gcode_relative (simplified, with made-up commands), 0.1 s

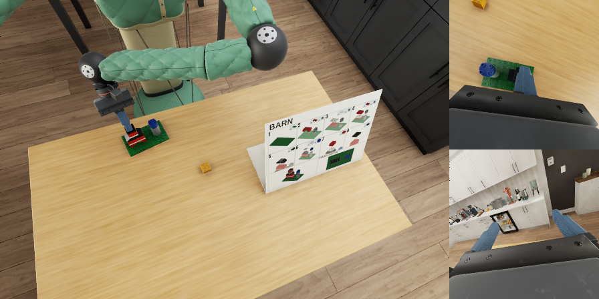R 689 -381 677, 99 15 -7, 14 -98 -14, 110. L 557 -216 121, 60 7 -80, 12 -99 1, 0. Camera 1038 -111 857, -35 21 -91, 39 92 6

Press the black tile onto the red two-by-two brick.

T2 G91 G1 X0.0 Y-0.3 Z2.1 A0.0 B0.0 C0.0 S0.9
